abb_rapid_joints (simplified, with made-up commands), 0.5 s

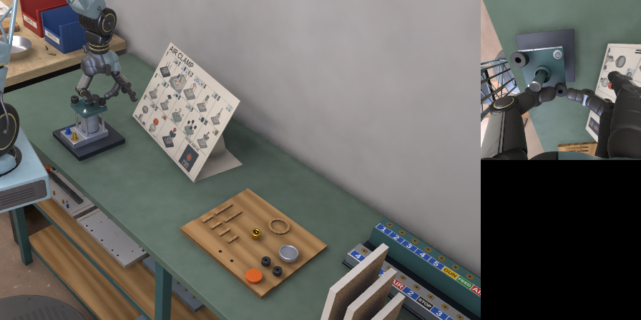R joints -39 18 -7 129 7 33 25, 464 289 166, 0 0 -100, 100 4 0, 16, tips 0 -21 158, 30 94 176, 0 19 161, -30 97 176. Torso joints 566. Camera -98 -1224 1187, 48 63 -61, 84 -54 10
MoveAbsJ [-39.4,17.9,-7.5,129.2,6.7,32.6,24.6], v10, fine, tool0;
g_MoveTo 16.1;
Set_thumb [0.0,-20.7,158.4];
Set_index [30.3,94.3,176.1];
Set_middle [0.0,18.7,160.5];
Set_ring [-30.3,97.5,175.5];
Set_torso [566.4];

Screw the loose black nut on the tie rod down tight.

MoveAbsJ [-35.6,17.9,-3.0,129.1,3.8,32.6,3.1], v40, fine, tool0;
g_MoveTo 19.8;
Set_thumb [0.0,-23.0,158.5];
Set_index [30.3,95.4,176.1];
Set_middle [0.0,20.8,160.6];
Set_ring [-30.3,98.5,175.5];
